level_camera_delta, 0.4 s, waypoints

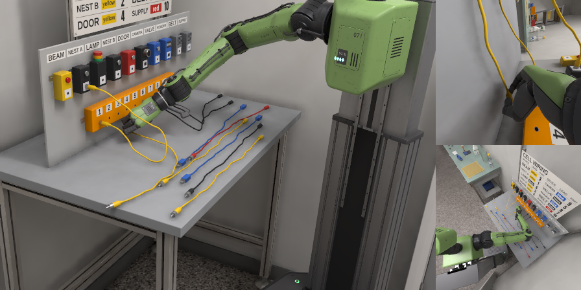R -259 655 1566, -65 70 29, -42 -2 -91, 2, tips 17 34 106, 18 59 108, 7 44 63, -10 42 56. Base. Camera 676, 2 40 92, 100 -6 0

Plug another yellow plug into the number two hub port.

R497460461492500503498t502508496i502491495m500501499r500500499 B500500500
